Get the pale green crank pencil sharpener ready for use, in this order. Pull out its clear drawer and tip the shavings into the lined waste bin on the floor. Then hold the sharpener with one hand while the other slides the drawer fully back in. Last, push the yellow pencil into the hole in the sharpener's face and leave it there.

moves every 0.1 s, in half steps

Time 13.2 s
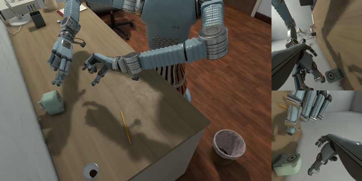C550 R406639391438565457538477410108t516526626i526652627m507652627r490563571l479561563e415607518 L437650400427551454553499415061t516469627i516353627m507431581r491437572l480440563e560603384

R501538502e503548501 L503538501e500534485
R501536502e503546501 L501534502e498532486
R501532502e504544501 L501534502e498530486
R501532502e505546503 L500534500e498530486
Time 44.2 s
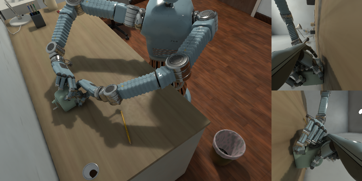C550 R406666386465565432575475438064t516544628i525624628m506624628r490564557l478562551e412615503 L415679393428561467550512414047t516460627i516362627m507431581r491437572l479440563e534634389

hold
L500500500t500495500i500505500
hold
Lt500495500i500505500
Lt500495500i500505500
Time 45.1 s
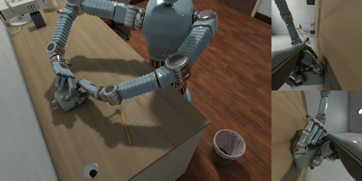C550 R406666386465565432575475438064t516544628i525624628m506624628r490564557l478562551e412615503 L415679393428561467550511414032t516450628i516373627m507431582r491437572l480439563e534634389

Li500505500
Lt500501500i500505500
Li500505500
Li500505500
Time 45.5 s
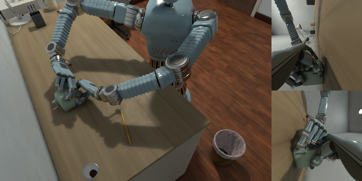C550 R406666386465565432575475438064t516544628i525624628m506624628r490564557l478562551e412615503 L415679393428561467550511414032t516453628i516379627m507431582r491437572l480439563e534634389

Lt500497500
Lt500488501i501514499m500501496r500500497l501500497
Lt500480500i502524496r500500496
Lt500479499i503527495m501501496l501500496
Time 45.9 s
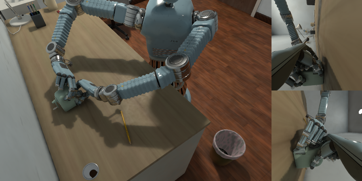C550 R406666386465565432575475438064t516544628i525624628m506624628r490564557l478562551e412615503 L415679393428561467549512414028t517449628i516379628m506431580r491438569l480439561e534634389

Lt500479499i503529495m501501496r500500496l501500496
Lr500500496
Lm500501496r499500496l501500497
Li504530494m500501496r499500496l500500497
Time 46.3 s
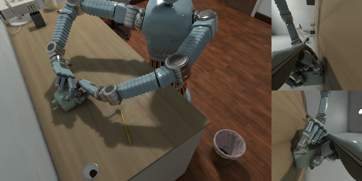C550 R406666386465565432575475438064t516544628i525624628m506624628r490564557l478562551e412615503 L415679393428561467549511414026t517447629i515378628m507431579r491438565l480439557e534634389

hold
Lm501501496r500500496l500500497
hold
Lt500491500i502516498m500501498r500500499
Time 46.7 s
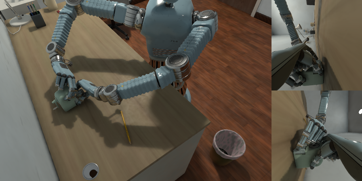C550 R406666386465565432575476438064t516544628i525624628m506624628r490564557l478562551e412615503 L415679393428561467550511414026t517447629i516378628m507431578r491439560l479439553e534634389

Lt499500500i499500500m499500500r500500502l500500502
Lt500502500i500498500m500500501l500500502
Lt500504500i500496500m501500500
Lt500512499i501486499m501500500r500500502l501500502
Lt499515498i500482499m500500501r500500503l501500503
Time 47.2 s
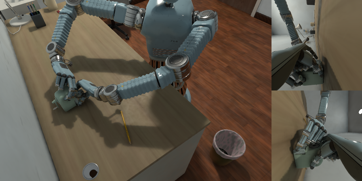C550 R406666386465565432575475438064t516544628i525624628m506624628r490564557l478562551e412615503 L415679393428561467550511414039t517455628i516369628m507431579r491439564l479439556e534634389

Lt499510499i500487500m500500502l501500504
Lt499504499i500495500r500500503l501500504
Lr500500503l501500505
Lm500500501l501500506
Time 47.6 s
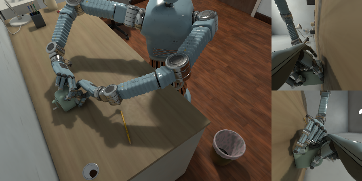C550 R406666386465565432575475438064t516544628i525624628m506624628r490564557l478562551e412615503 L415679393428561467550512414051t516462627i516360628m507431581r491439568l479439561e534634389

Lr499500503l501500506
Lr499499502l501500505
hold
Lr500498501l502500502
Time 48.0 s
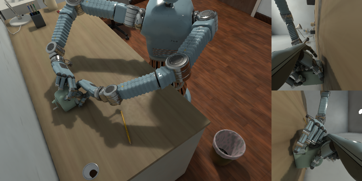C550 R406666386465565432575475438064t516544628i525624628m506624628r490564557l478562551e412615503 L415679393428561467550512414051t516462627i516360628m507431581r491438571l480439566e534634389

hold
L498498499497498500500
L494496495488496503500l501500499
L492496494481496506500l501500498
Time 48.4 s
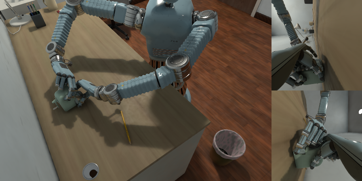C550 R406666386466565432575475438064t516544628i525624628m506624628r490564557l478562551e412615503 L415679392428559464551509414051t516462627i516360628m507431581r491437572l480439567e535634389

L489496494481496506500l501500497
L490496497482496504500
L492496497486496502500l501500498
L497496498492496501500l501500498
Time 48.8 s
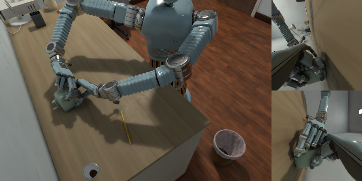C550 R405666386466565432575475438064t516544628i525624628m506624628r490564557l478562551e412615503 L413678390427550454553500415051t516462627i516360628m507431581r491437571l480439564e535633389

Lr499500501
hold
Ll501500499
hold
Lt500495501i500504500l500500499
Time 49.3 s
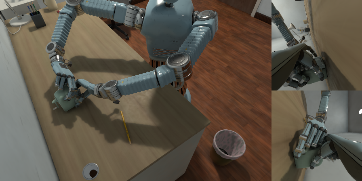C550 R405666386465565432575475438064t516544628i525624628m506624628r490564557l478562551e412615503 L413678390427549453554499416051t516462627i516360628m507431581r491437571l480439563e535633388

Ll501500500
Li500504500l501500500
Lt500496500i500504500l501500500
Li500504500
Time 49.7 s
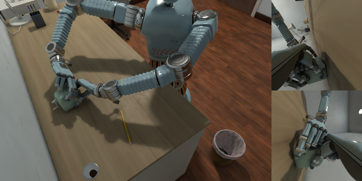C550 R405666386465565432575475438064t516544628i525624628m506624628r490564557l478562551e412615503 L413678390427549453554499416042t516457628i516366628m507431581r490437571l480440563e535633388

Lt500497500i500504500
Lt499496500i500505500
Lt499496500i500505500
Lt500501500i501500500
Lt500494501i501510501m500501498r500500498l500500498
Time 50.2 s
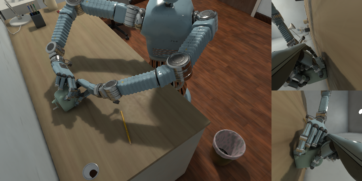C550 R405666386465565432575475438064t516544628i525624628m506624628r490564557l478562551e412615503 L413678390427549453554499416038t516454628i516369627m507431582r490437571l480440563e535633388

Lt501485501i502521500m500501496r500500496l501500496
Lt501479500i502529498
Lm501501496r500500496l501500496
L500500500t500481499i502529497m501501496r500500496l501500497
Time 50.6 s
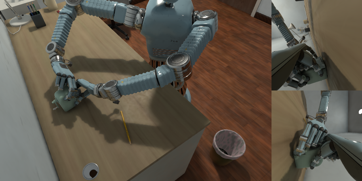C550 R406666385466565432575475438064t516544628i525624628m506624628r490564557l478562551e412615503 L413678390427549453554499416032t517449629i516371628m507431579r491437567l480439559e535633388

Ll501500497
Lm500501496r499500496l501500497
Lm500501496r499500496l500500497
L503500502
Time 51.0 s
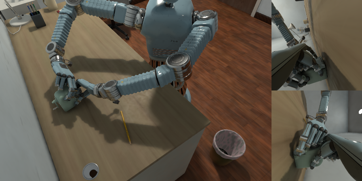C550 R406666385465565432575475438064t516544628i525624628m506624628r490564557l478562551e412615503 L412678390427549453554499416031t517449629i516371628m507431578r491438563l479439555e535633388

L506500505m500501496r500499497l500500497
L511500508
L516500512m501501496l500499498
L518500513m501501496r499498498l500499498
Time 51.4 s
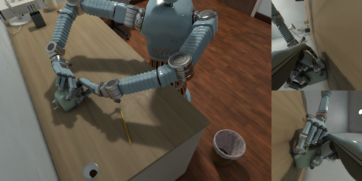C550 R406666386465565432575475438064t516544628i525624628m506624628r490564557l478562551e412615503 L414678392427550453554499416031t517448629i516371628m507431575r491437559l479439552e537632387

L518498513
L516498512
L513500510m500501496
L509500504
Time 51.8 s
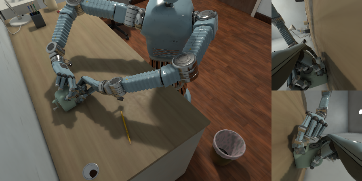C550 R406666386465565432575475438064t516544628i525624628m506624628r490564557l478562551e412615503 L418678395427550453554499416031t517448629i516371628m507431573r490436558l478438551e540631385

hold
L502498501m501500496r500499500
Rt499517501m501485497
hold
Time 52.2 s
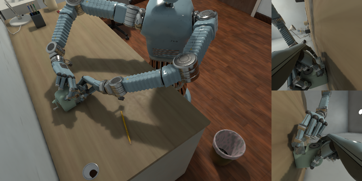C550 R406666386465565432575475438064t516544628i525624628m506624628r490564557l478562551e412615503 L418678395427550453554499416031t517448629i516371628m507431570r490435558l478438551e541630385

Lm500500496
hold
hold
Lt500487499i502522499m500501499
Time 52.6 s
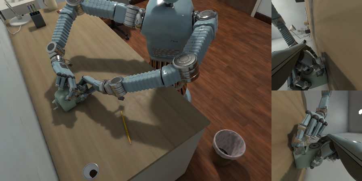C550 R406666386465565432575475438062t515545629i526623628m507624628r490564557l478562551e412615503 L418678395427550453554499416031t516448629i516371628m507430567r490435558l478438551e541630385

Lt500496500i501508500m500500501
Lt500501500i500499500
Lt500503500i500497500
Lt500505500i500496500
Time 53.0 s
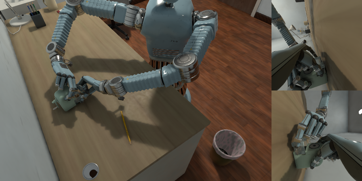C550 R406666386465565432575475438062t515545629i526623628m507624628r490564557l478562551e412615503 L418678395427550453554499416036t516451629i516367628m507430568r490435558l478438551e541630385

Lt500511499i500491500m500502505r500501506l501501505
Lt500512498m500499505r500501505l501501504
Rt501516500i498484499 Lt500508498i500495499m500500509r500501509l501501508
Lt500503499m500499507r500500505l501500504
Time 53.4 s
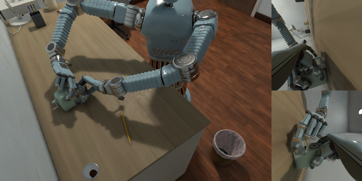C550 R406666386465565432575476438062t515545629i525623628m507624628r490564557l478562551e412615503 L418678395427550453554499416051t516463627i516359627m507431575r491437565l479439557e541630385

Li501501500m500500506r500499505l501499504
Li500501500m500500504r500500503l501500502
Lr500500503l501500502
Lm500500502l501500502
Lm500500501r500500502l501500502
hold
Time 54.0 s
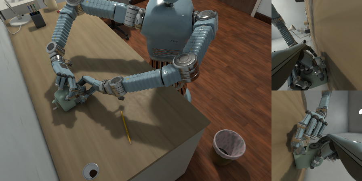C550 R406666386465565432575476438062t515545629i525623628m507624628r490564557l478562551e412615503 L418678395427550453554499416051t516463627i516360627m507431581r491436570l479439562e541630385

L500500500501502498500
L498500496512504497500r500500501
L498502493523506493500
Rt502516500 L498502493527508491500
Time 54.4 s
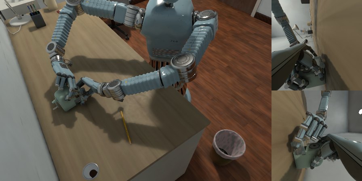C550 R406666386465565432575476438062t515545629i525623628m507624628r490564557l478562551e412615503 L418679394428558462551506414051t516463627i516360627m507431581r491437571l479439562e539632386

L496500495525508494500
L498500496515504496500
hold
hold
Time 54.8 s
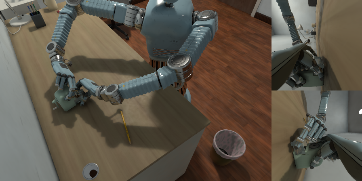C550 R406666386465565432575476438063t516544629i525623628m507624628r490564557l478562551e412615503 L417679394428563469549513414051t516463627i516360627m507431581r491437572l479439562e536634388

hold
hold
L501500498m500501501
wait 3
Lt500496500i500505500
Lm500499499
Lt499495500i500505500
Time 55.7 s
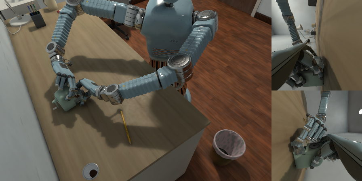C550 R406666386465565432575476438063t516544629i525623628m507624628r490564557l478562551e412615503 L417679394428563469549513414046t517460627i516364627m507431582r491437572l479439562e536634388

Lt499495500i500505500
Lt500495500i500505500
Lt500495500i500505500
Lt500499500i500501500m500501500
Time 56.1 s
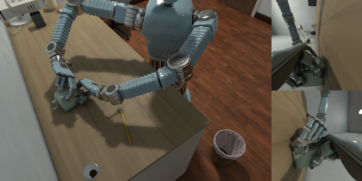C550 R406666386465565432575476438063t516544629i525623628m507624628r490564557l478562551e412615503 L417679394428563469549513414038t516453628i516368627m507430581r491437572l479439562e536634388

Lt500494501i501511501m500501498r499500498l501500499
Lt500486501i502522500m500501496r499501496l501500496
Lt500479500i502530498
Lm501501496r500500496l501500496
Lt500481499i503529497m501501496r500500496l501500497
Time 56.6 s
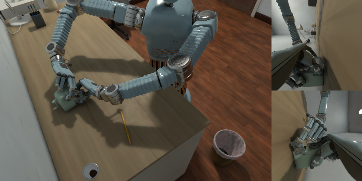C550 R406666386465565432575476438063t516544629i525623628m507624628r490564557l478562551e412615503 L417679394428563469549513414032t516449629i515371628m507430579r490437567l479439558e536634388

Li503530497r500500496l501500497
Lm500501496r500500496l500500497
hold
L506500502i503529497m500501496r500500496l500500497
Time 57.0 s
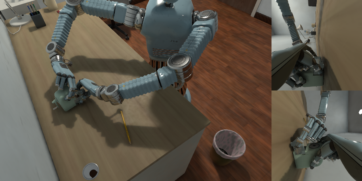C550 R406666386465565432575476438063t516544629i525623628m507624628r490564557l478562551e412615503 L417679394428563469549513414031t517448629i516371628m507430578r491438563l479439555e536634388

L512500507
L519498512m501501496r499499497l501499497
L522498517
L526500519
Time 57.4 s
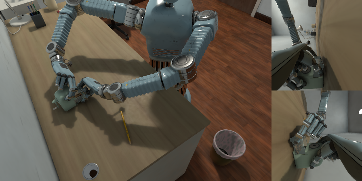C550 R406666386465565432575476438063t516544629i525623628m507624628r490564557l478562551e412615503 L421679397428562469549513414031t516448629i516371628m507430575r490437559l479438552e540633385

L527500521m500501496r500498498l500499499
Rt502517500m499485497 L524498518
L518498516
L512500511m500500496
